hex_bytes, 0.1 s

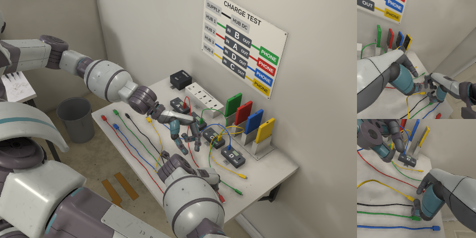R 86 1054 627, -1 100 0, 93 1 36, 8, tips 24 38 133, 26 78 135, 9 54 92. L 42 944 742, 29 55 -78, -92 -5 -38, 11, tips 21 -36 153, 23 -80 155, 9 -54 93. Base. Camera 1882, 0 73 69, 100 0 0

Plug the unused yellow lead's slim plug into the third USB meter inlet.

8057FD857800800800EF48008008008008008008008008007E87FB82F800800800E7A800800800800800800800800800800800800
